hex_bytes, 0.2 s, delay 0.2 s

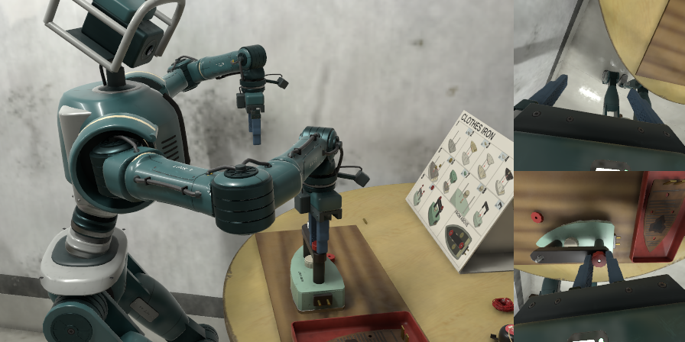R 103 542 1042, 0 100 0, 32 0 -95, 24. L -23 459 1538, 0 100 1, 10 1 -99, 110. Base. Camera 1467, -1 35 94, 100 4 0

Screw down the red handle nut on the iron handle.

800800800803802D77FFF800800800800800800000800800800
